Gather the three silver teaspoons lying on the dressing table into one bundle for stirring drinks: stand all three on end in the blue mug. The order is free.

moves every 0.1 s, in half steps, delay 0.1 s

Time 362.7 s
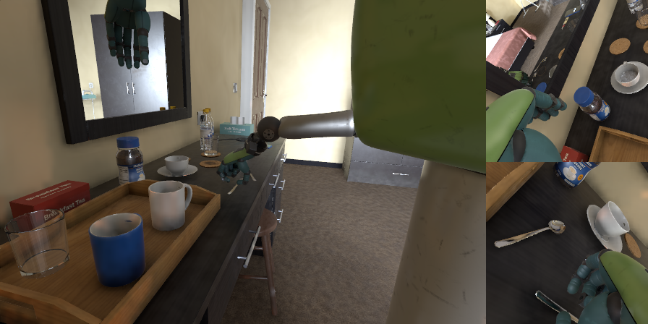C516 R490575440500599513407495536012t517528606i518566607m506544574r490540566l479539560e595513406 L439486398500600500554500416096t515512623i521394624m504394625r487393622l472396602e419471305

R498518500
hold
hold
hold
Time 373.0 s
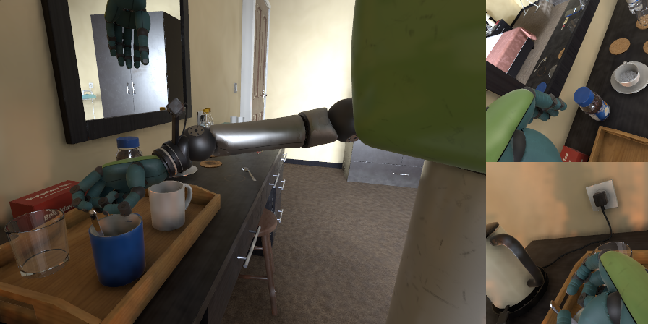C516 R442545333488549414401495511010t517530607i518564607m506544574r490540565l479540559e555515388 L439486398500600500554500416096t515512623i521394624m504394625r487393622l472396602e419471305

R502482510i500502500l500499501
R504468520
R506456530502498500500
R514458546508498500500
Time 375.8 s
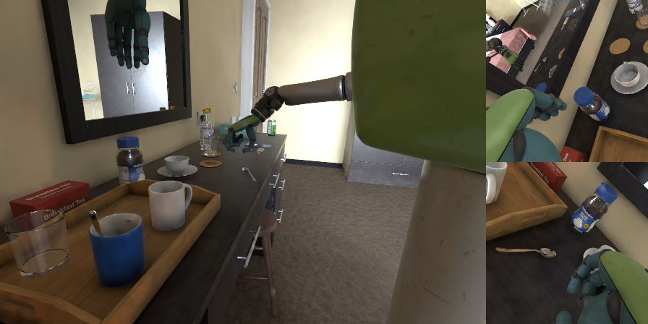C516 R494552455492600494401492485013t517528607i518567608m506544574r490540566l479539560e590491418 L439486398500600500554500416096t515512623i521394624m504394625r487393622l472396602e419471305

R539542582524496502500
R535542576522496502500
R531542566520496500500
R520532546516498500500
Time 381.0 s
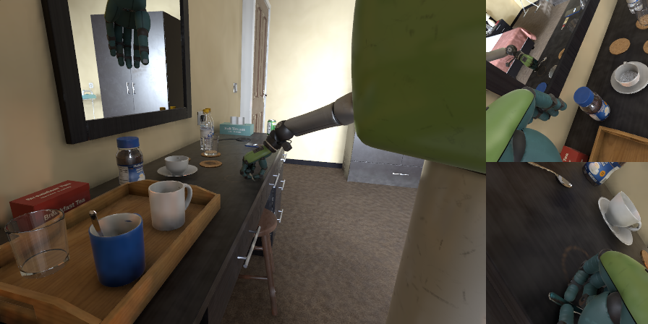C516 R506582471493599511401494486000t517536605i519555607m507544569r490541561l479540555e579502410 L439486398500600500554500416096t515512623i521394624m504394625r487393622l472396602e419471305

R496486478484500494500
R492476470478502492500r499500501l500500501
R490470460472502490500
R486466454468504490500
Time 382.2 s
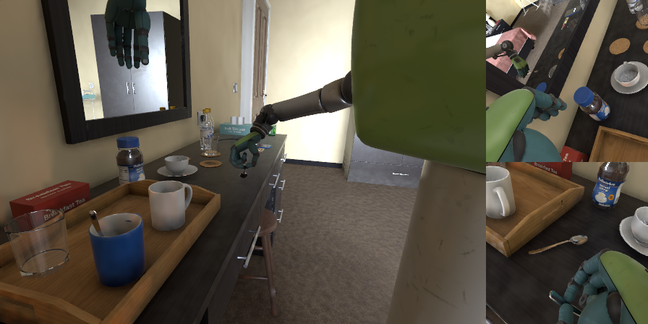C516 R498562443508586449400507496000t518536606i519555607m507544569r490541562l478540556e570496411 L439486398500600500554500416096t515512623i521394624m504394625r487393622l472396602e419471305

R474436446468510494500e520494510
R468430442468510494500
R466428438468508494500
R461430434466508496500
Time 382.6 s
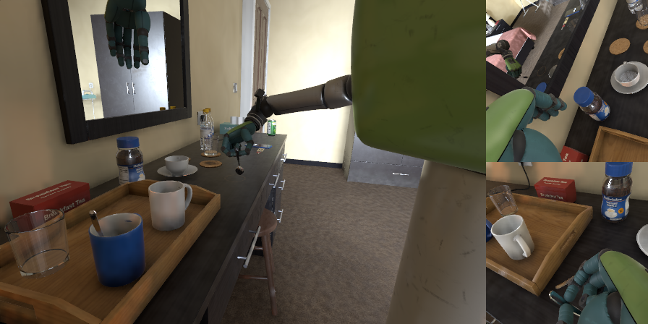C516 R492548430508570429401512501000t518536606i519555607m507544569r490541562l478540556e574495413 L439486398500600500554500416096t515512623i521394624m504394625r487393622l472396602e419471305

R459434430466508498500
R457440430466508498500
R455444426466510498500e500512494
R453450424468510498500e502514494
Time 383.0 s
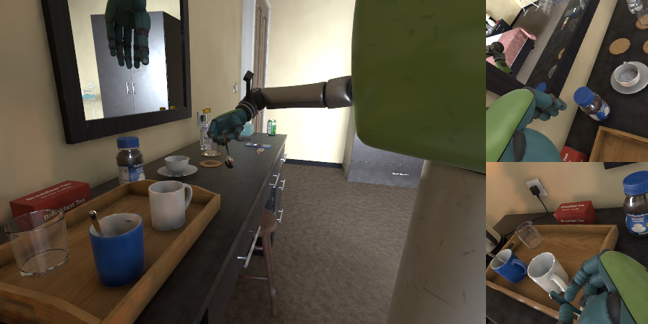C516 R483532415505550414401515503000t518536606i519555607m507544569r490541562l478540556e575497412 L439486398500600500554500416096t515512623i521394624m504394625r487393622l472396602e419471305

R453456418474508498500
R451462414482508500500
R449466410488510502500
R451472408492510500500
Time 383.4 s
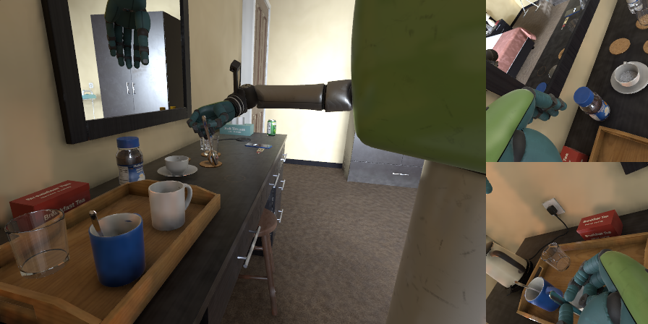C516 R472521396499533406402517507000t518536606i519555607m507544569r490541562l478540556e575501410 L439486398500600500554500416096t515512623i521394624m504394625r487393622l472396602e419471305

R451476406496508500500e488504492
R451480404500508500500
R451484408500508500500
R449486404500508500500
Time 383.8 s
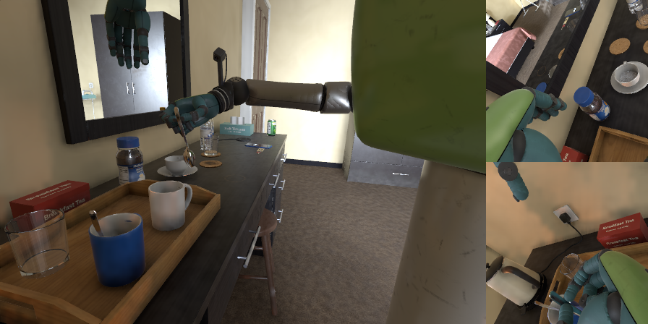C516 R461516376493530405402517512000t518536606i519555607m507544569r490541562l478540556e573502408 L439486398500600500554500416096t515512623i521394624m504394625r487393622l472396602e419471305

R447492404500508500500
R449500406500508500500e458496480
R451510408500508500500e458496478
R455518416500508500500e458500474
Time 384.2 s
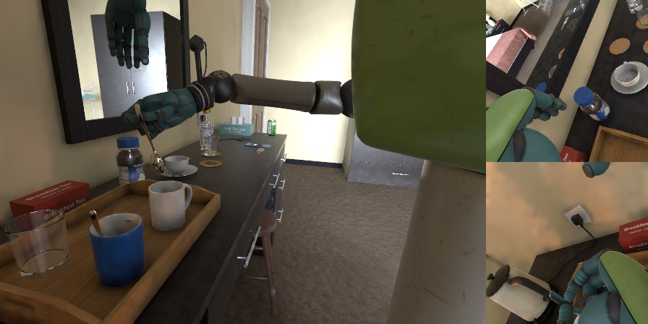C516 R450514355488529405403518518000t518536606i519555607m507544569r490541562l478540556e564503404 L439486398500600500554500416096t515512623i521394624m504394625r487393622l472396602e419471305

R461522428500508500500e462494478
R472520448t499503499i501496498e470486488
R482516470500504500500e480490492
R492510486e492496496
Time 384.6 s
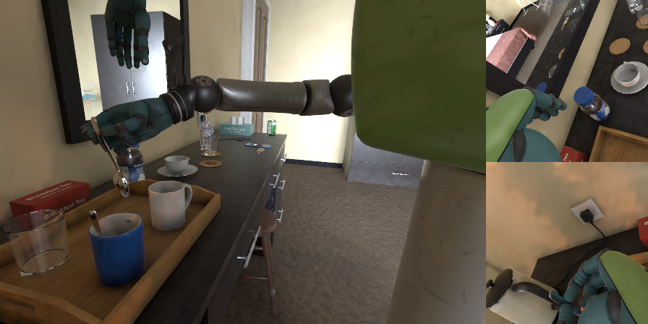C516 R441518340484529406404518522000t518536606i519555607m507544569r490541562l478540556e556501400 L439486398500600500554500416096t515512623i521394624m504394625r487393622l472396602e419471305

hold
R500500500
Rt501505498i501495498m500500499r500500499l500500499
hold
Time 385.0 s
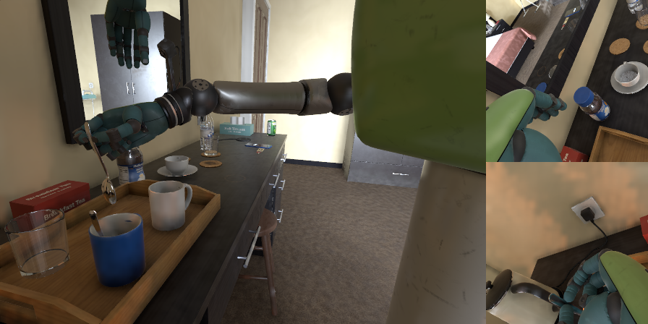C516 R440519338483529406404518523000t517536606i519554607m507544569r490541562l478540556e555501399 L439486398500600500554500416096t515512623i521394624m504394625r487393622l472396602e419471305

R504504496t501506497m500500498r500500498
R508510492t500504498i500497499m500500499r500500499
R512524488498500502500
R512536490m500500501r500500501l501500501
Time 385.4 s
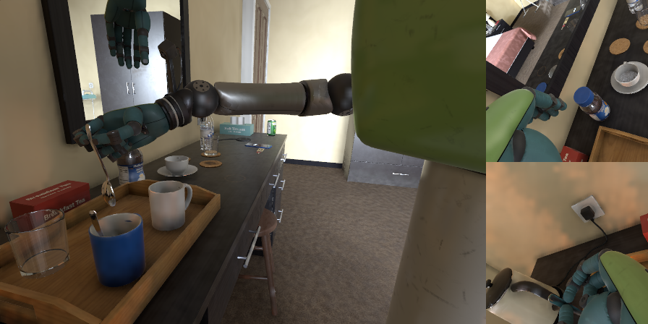C516 R441520337483529406404518523000t517535606i520553607m507544568r490541560l478540555e555501399 L439486398500600500554500416096t515512623i521394624m504394625r487393622l472396602e419471305

R506548498498500500500
R502556506
R500558510
R498558514e502524480
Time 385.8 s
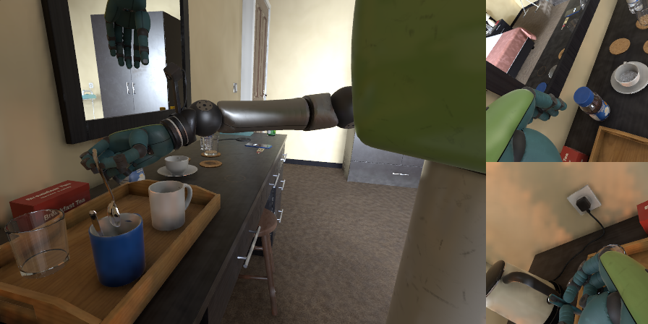C516 R442530336482527405404518523000t517535607i519553607m507544568r490541561l479540555e558509395 L439486398500600500554500416096t515512623i521394624m504394625r487393622l472396602e419471305

R498550514e498512488
R500540512e498510490
R500528506e500510490
R500516504i500498499m500500501
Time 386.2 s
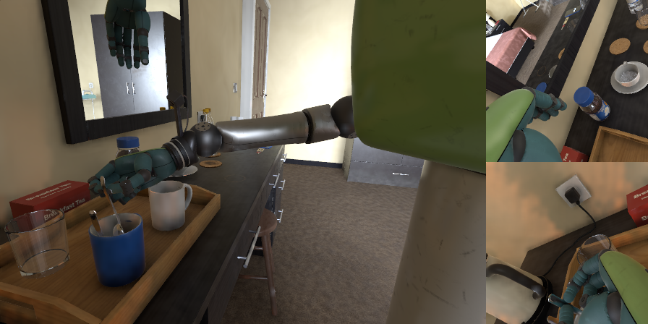C516 R442541339483527405404518523000t517535607i519553607m507544568r490541561l479540556e558513391 L439486398500600500554500416096t515512623i521394624m504394625r487393622l472396602e419471305

R500506502t500501500i500499500
R500502500t500499500i500501500m500500499
Rt500498500m500500499
Rt500497500i500503500
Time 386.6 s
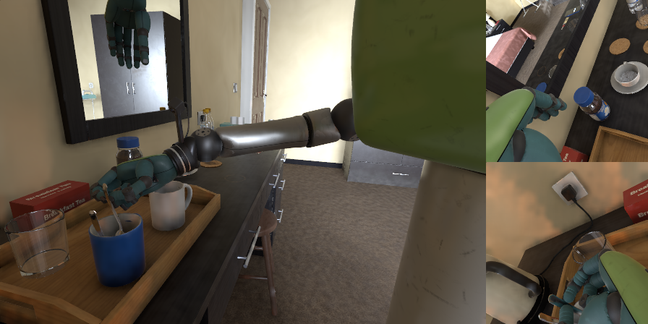C516 R442543340482528405404518523000t516535607i519553608m507544569r490541561l479540556e558515390 L439486398500600500554500416096t515512623i521394624m504394625r487393622l472396602e419471305

Rt500497500i500503500
Rt500494501i499508500m500500502r500500501l500500501
Rt501496500i499508500m500500504r500500502l500500502
Rt501498499m500500505l500499503
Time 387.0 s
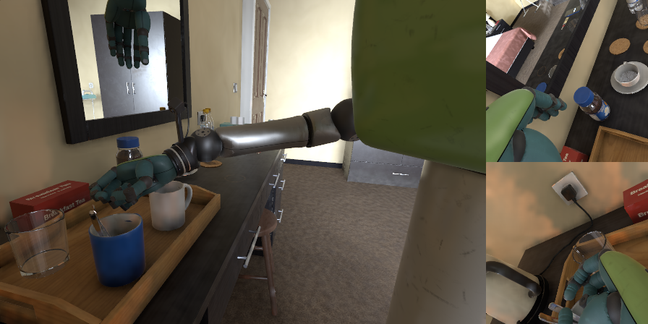C516 R442543340482528406404518523004t516532607i519558607m507544568r490541561l479540556e558515390 L439486398500600500554500416096t515512623i521394624m504394625r487393622l472396602e419471305

Rt501500499r500500502
Ri499501500r500500502l501499502
Rm500500501r500500502
hold
Rr500499501
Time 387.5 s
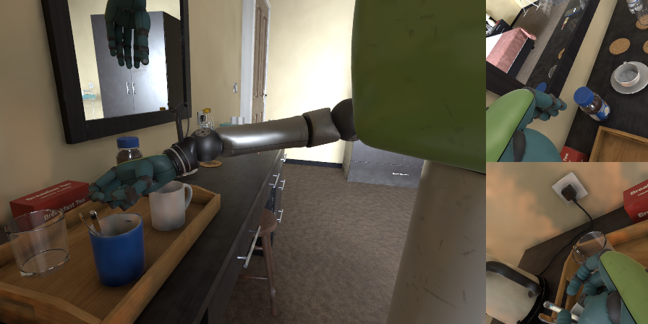C516 R442543340482528406404518523010t517529606i518564607m507544574r490540565l479539559e558514390 L439486398500600500554500416096t515512623i521394624m504394625r487393622l472396602e419471305

hold
R500498502t500498500i500502500
R500492504
R502482510
R504468520
R506458530504500500500
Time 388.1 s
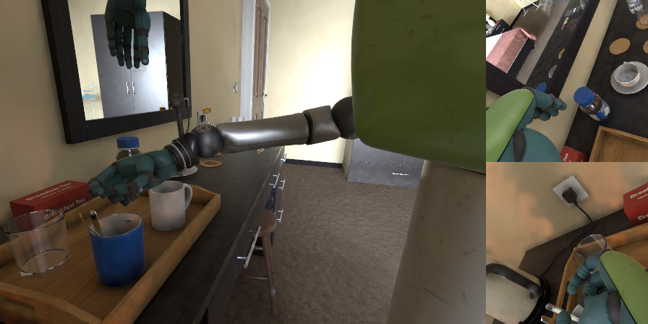C516 R443541341482528405404518523012t517528606i518566608m507544574r490540566l479539559e558514391 L439486398500600500554500416096t515512623i521394624m504394625r487393622l472396602e419471305

R510456546510496500500
R514466560516494500500t499497500i499503500
R519478578524492500500t499492501i499509500e510450544
R521492588532490498500t498486503i498514502
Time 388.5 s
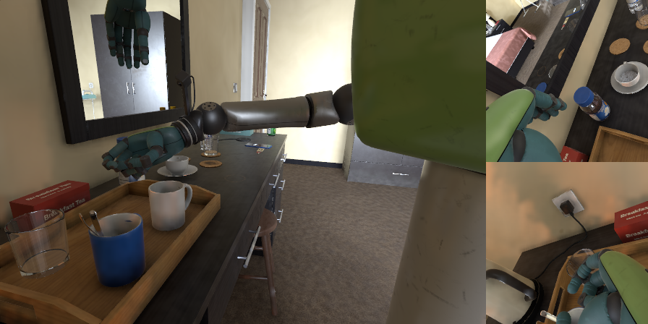C516 R445533352485536408404516522015t517526606i517567608m507544574r490540566l479539559e560506399 L439486398500600500554500416096t515512623i521394624m504394625r487393622l472396602e419471305

R523500594536490498500t497485510i498517511
R523508594536488500500t499485515i499514517
R525512594536488500500t501488515
R523514590534490498500t503493508
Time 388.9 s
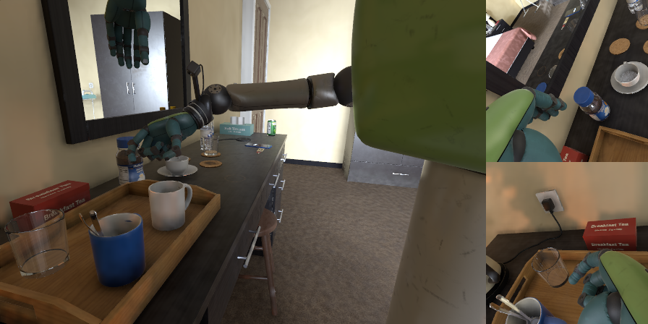C516 R450534373492559420402511518043t515508619i515588622m507544574r490540566l479539559e562496407 L439486398500600500554500416096t515512623i521394624m504394625r487393622l472396602e419471305

R523516590536490498500t501498503i500502502
R523518588536488498500t499500501e502468516
R523522590534488500500t498499500e502470514
R523524590534490500500e502478510
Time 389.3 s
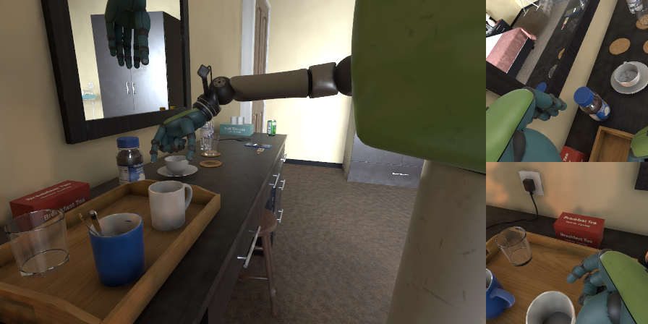C516 R456539393499579438401508512049t516504625i515591626m507544574r490540566l479539559e564490410 L439486398500600500554500416096t515512623i521394624m504394625r487393622l472396602e419471305

R523528586536490498500
R523530584536488498500
R523534584536488500500
R523538582536490500500
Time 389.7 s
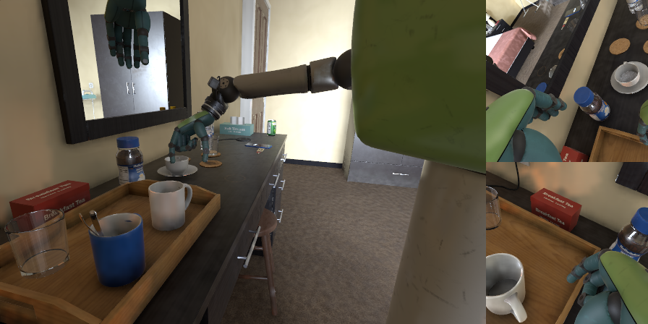C516 R461546413504592461400507506050t515503624i515591626m507544574r490540566l479539559e564486412 L439486398500600500554500416096t515512623i521394624m504394625r487393622l472396602e419471305

R523544578536490498500
R521550572536490498500
R516560562532490500500
R512564550528492500500e488518488
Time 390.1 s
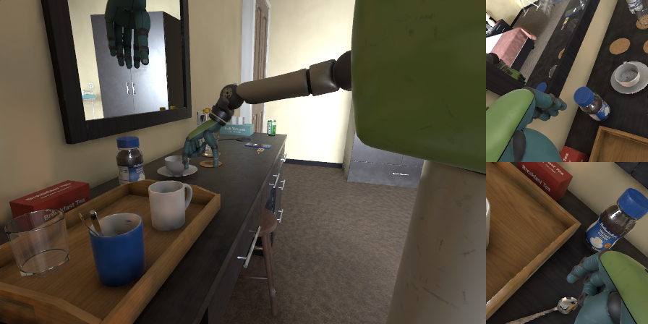C516 R466556431507599487400507500050t515503624i515591626m507544574r490540566l479539559e564487411 L439486398500600500554500416096t515512623i521394624m504394625r487393622l472396602e419471305

R508562534520494500500e486520484
R504554520512496500500e484522482
R502542508
R500526502
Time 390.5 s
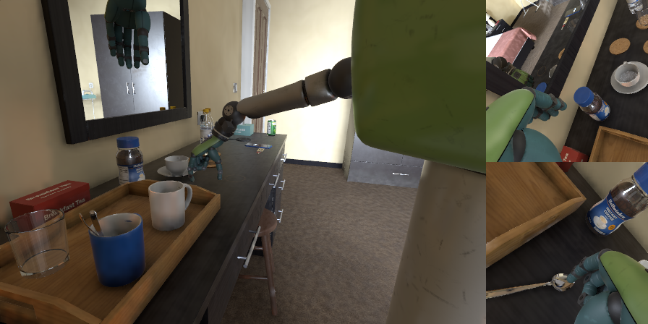C516 R468569438507600500400507497050t515503624i515591626m507544574r490540566l479539559e561492408 L439486398500600500554500416096t515512623i521394624m504394625r487393622l472396602e419471305

R500512498
hold
hold
hold
R498506502
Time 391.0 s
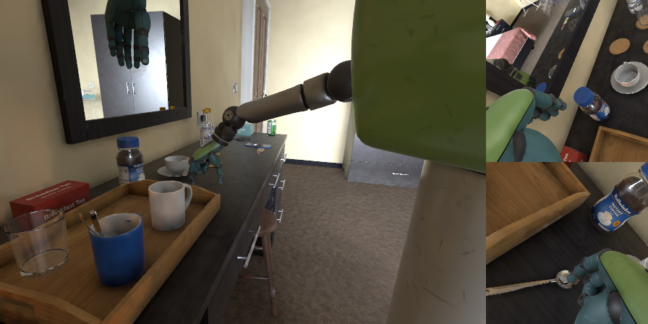C516 R468571438507600500400507497050t515503624i515591626m507544574r490540566l479539559e559494406 L439486398500600500554500416096t515512623i521394624m504394625r487393622l472396602e419471305

R494516500
R494522498
R496522498
R500518500
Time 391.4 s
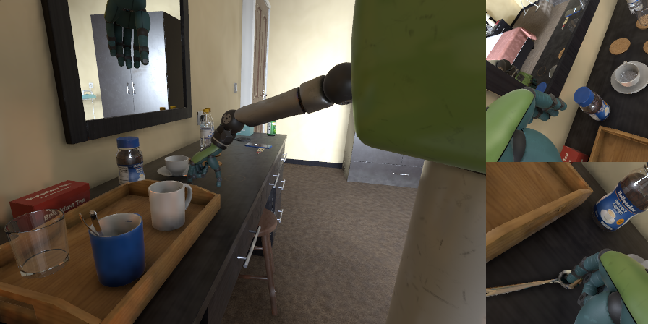C516 R467575438507600500400507497050t515503624i515591626m507544574r490540566l479539559e556495404 L439486398500600500554500416096t515512623i521394624m504394625r487393622l472396602e419471305

R502512500500500500500
R504510500
R504506500
R506504502500504498500
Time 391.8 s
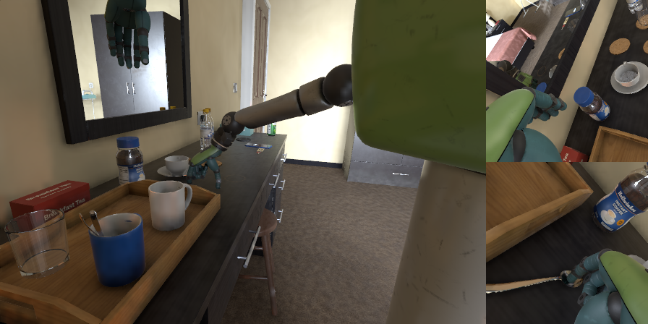C516 R466575438505600500400505497050t515503624i515591625m507544574r490540566l479539559e556496403 L439486398500600500554500416096t515512623i521394624m504394625r487393622l472396602e419471305

R508504504500510498500
R512504510500518496500
R516504516500528496500
R520504518500534498500i500497500
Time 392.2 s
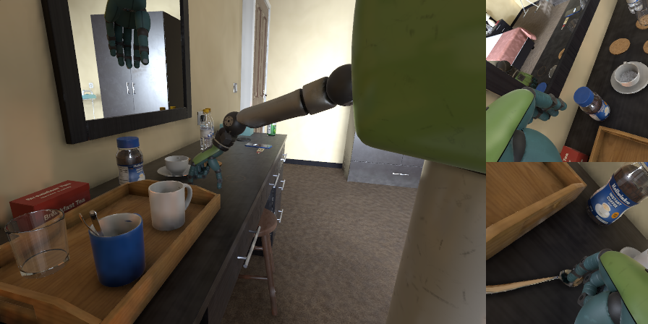C516 R468575439506600500400506506051t515503624i515593625m507544574r490540566l479539559e558496405 L439486398500600500554500416096t515512623i521394624m504394625r487393622l472396602e419471305

R520506520500538498500i499497500
R520506520500540498500
R520504520500540498500i499497500
R518504520500540498500
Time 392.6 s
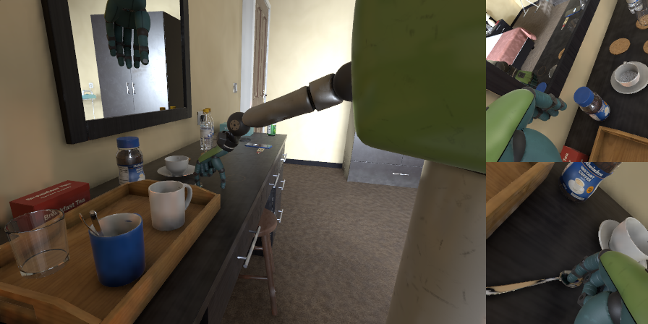C516 R471575443506600498406506533050t515503624i515591625m507544574r490540566l479539559e564493409 L439486398500600500554500416096t515512623i521394624m504394625r487393622l472396602e419471305

R516504520500536498500
R514506516500530498500
R510506512500522498500
R508506508500514498500i500499500
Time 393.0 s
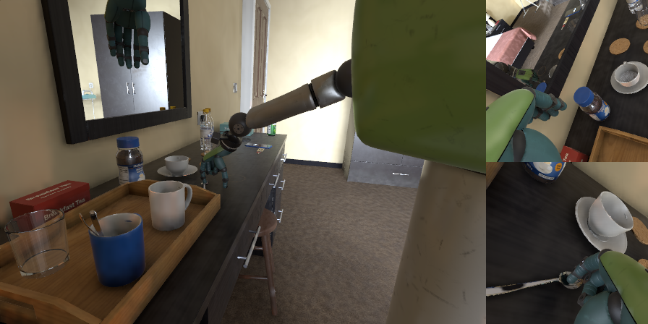C516 R474575447505600497416506554049t515503624i515590625m507544574r490540566l479539559e566491411 L439486398500600500554500416096t515512623i521394624m504394625r487393622l472396602e419471305

hold
hold
R504504500498502498500i500500501
hold
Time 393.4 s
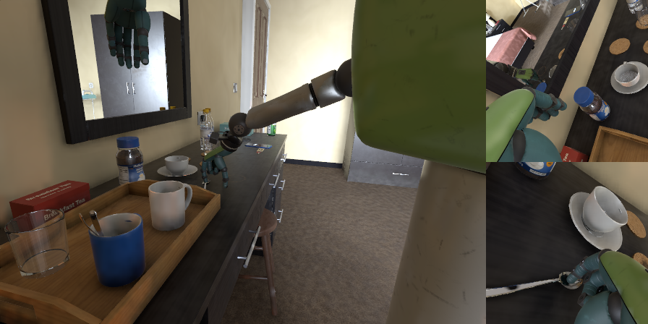C516 R474575447505600497418506558049t515503624i515589625m507544574r490540566l479539559e566491411 L439486398500600500554500416096t515512623i521394624m504394625r487393622l472396602e419471305

R504502500i500501500
R504496500
R502486500500500498500t500503497i500496493
R500472498502496500500t500509490i500490485
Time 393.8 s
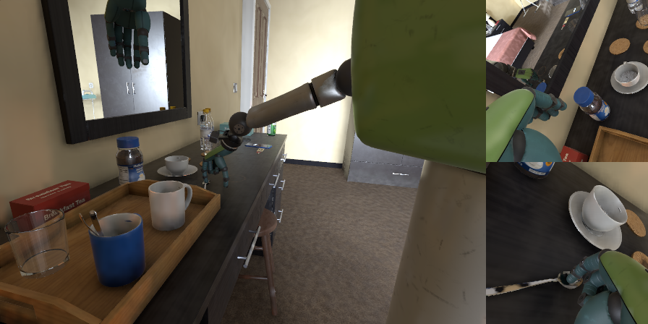C516 R474575447505600496419507558049t515503624i515590625m507544574r490540566l479539559e566490411 L439486398500600500554500416096t515512623i521394624m504394625r487393622l472396602e419471305

R496470496502488502500t501512483i501489483
R492478492504480502500t501510485i501490488
R488486488506472502500t501510491i502490496
R488492486506468504500t500510497i501490499
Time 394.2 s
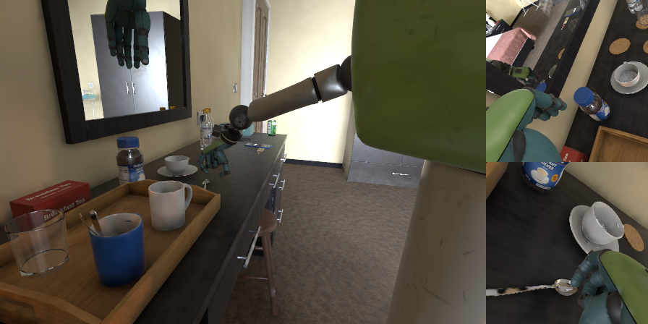C516 R473569446505600500413504549029t517516608i516576608m507544574r490540566l479539559e568488413 L439486398500600500554500416096t515512623i521394624m504394625r487393622l472396602e419471305

R488494484506466504500t501510499i501495500
R488494484506466504500t500505500i500499500
R488494486506466504500t500500499i501496498m500500499r500500499l500500499
R488494486506466504500t499495500i500498500m500500501r500500501l500500501e498504498
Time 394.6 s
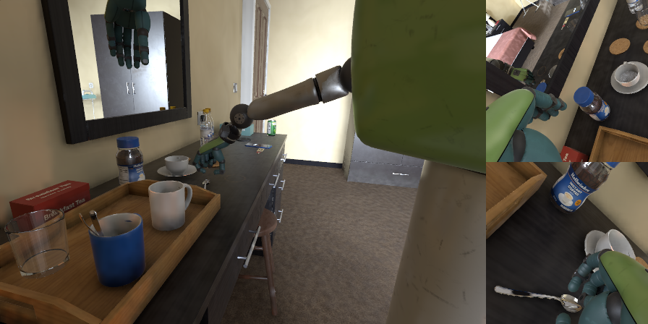C516 R470568443501600505403500525016t517526607i517569608m507544574r490540566l479539559e569489413 L439486398500600500554500416096t515512623i521394624m504394625r487393622l472396602e419471305

R488494486508464504500t500501500i500498500
R488494486508466504500t501503500r500500501l500500501
R492496490506474502500
R494498492504482502500t501503499i501495499m500500499r500500499l500500499
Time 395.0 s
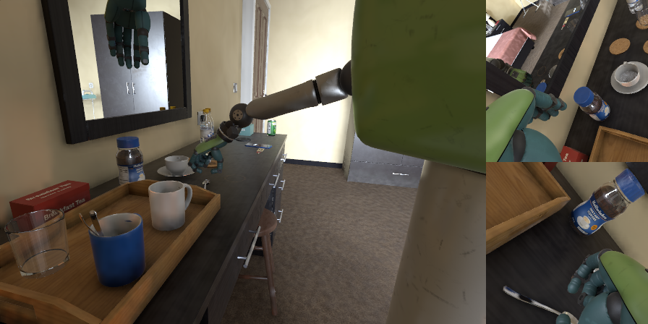C516 R467566440496599511400496500015t517526606i517567608m507544575r490540566l479539560e569490413 L439486398500600500554500416096t515512623i521394624m504394625r487393622l472396602e419471305

R496498496502488502500t501508497i502490496m500500497r500500497l501500497
Rt500501500i500499500m499500500r500501500l501500500
R500500500i499504501r500500501l500500501
Rm500500502
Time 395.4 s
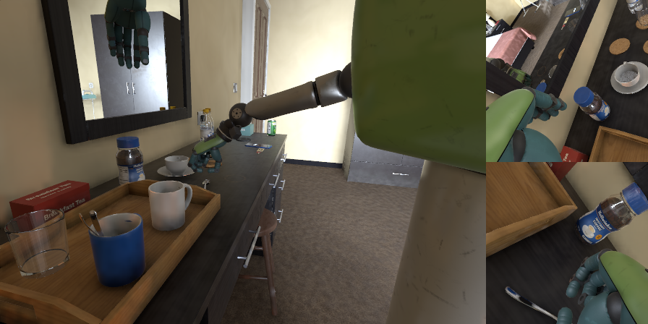C516 R467566440494599512400495493007t518530605i518561606m506544573r490540565l479539559e569492412 L439486398500600500554500416096t515512623i521394624m504394625r487393622l472396602e419471305

hold
R500506496
R500516490
R500530480
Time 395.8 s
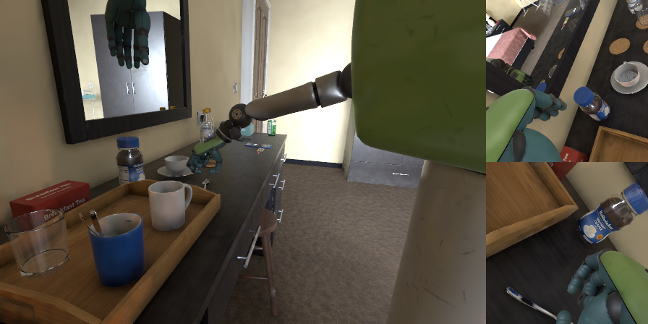C516 R467567439494599512400495493012t517528606i517566607m506544574r490540566l478539560e569492412 L439486398500600500554500416096t515512623i521394624m504394625r487393622l472396602e419471305

R498546470500498500500
R498552468
R498548476
R500536488
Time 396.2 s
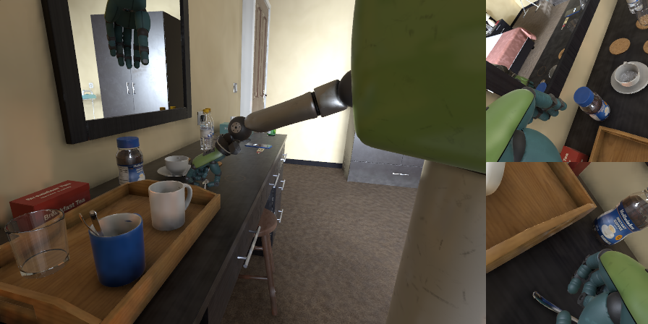C516 R466576433494599512400495492012t518528606i517566607m507544574r490540566l478539560e568497409 L439486398500600500554500416096t515512623i521394624m504394625r487393622l472396602e419471305

R500524496
R500512498
hold
hold
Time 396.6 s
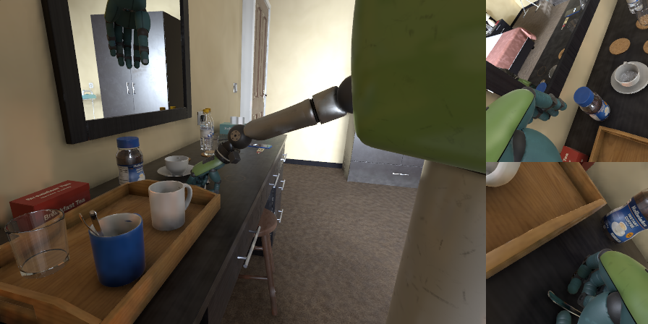C516 R466581432494599512400495492012t518528606i517566607m507544574r490540566l478539560e566500406 L439486398500600500554500416096t515512623i521394624m504394625r487393622l472396602e419471305

R500500502
hold
hold
R500502500
R500504500
